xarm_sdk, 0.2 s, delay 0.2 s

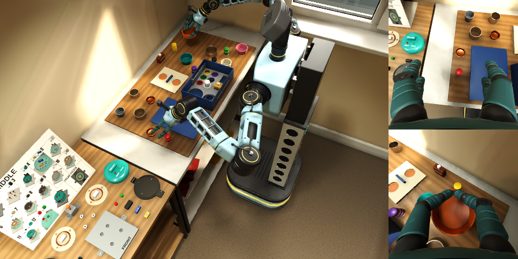R 652 -245 164, 58 40 -71, 57 -82 1, 0, tips 19 -8 131, 19 8 131, -19 49 132, -19 -49 132. L 403 417 211, 61 5 -79, 9 -100 0, 112, tips 19 66 131, 19 -66 131, -19 -66 131, -19 66 131. Base. Camera -178 1031 1316, 32 -47 -82, -88 -47 -7
right.set_servo_cartesian([651.9, -244.8, 164.2, 179.2, -44.9, 35.5])
right.set_gripper_position(2)
right.move_thumb(18.6, -8.4, 131.1)
right.move_index(18.6, 8.1, 131.1)
right.move_middle(-18.6, 49.1, 131.6)
right.move_ring(-18.6, -48.7, 131.7)
left.set_servo_cartesian([402.7, 416.5, 211.2, 179.8, -37.8, 5.2])
left.set_gripper_position(850)
left.move_thumb(18.6, 66.1, 131.0)
left.move_index(18.6, -66.1, 131.0)
left.move_middle(-18.6, -66.1, 131.0)
left.move_ring(-18.6, 66.1, 131.0)
base.move(0.0, 0.0, 0.0)

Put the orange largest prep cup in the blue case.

right.set_servo_cartesian([592.6, -148.7, 163.5, 179.5, -45.0, 37.6])
right.set_gripper_position(0)
right.move_thumb(18.6, -7.7, 131.6)
right.move_index(18.6, 7.8, 131.0)
right.move_middle(-18.6, 45.7, 131.9)
right.move_ring(-18.6, -45.4, 131.9)
left.set_servo_cartesian([402.7, 416.7, 211.2, 179.8, -37.8, 5.2])
base.move(0.0, -0.1, 0.0)
